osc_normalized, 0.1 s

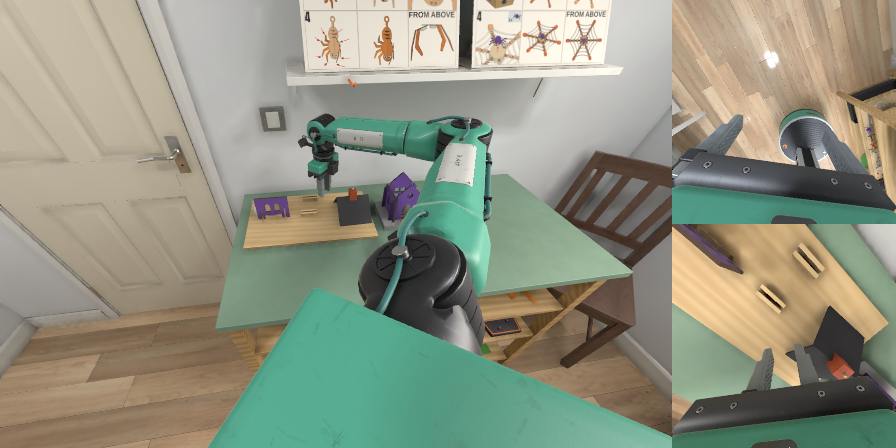R 438 -707 141, 1 -1 -100, -9 -100 1, 30. L 598 343 321, 0 0 -100, 0 -100 0, 110. Base. Head -64 41. Camera 91 -77 620, 33 -68 -66, -90 -44 0

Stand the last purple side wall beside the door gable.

[0.119, 0.051, -0.007, -0.005, -0.001, 0.111, 0.46, 0.000, 0.000, 0.000, 0.000, 0.000, 0.000, -1.00, 0.000, 0.000, 0.000, 0.000, 0.000]
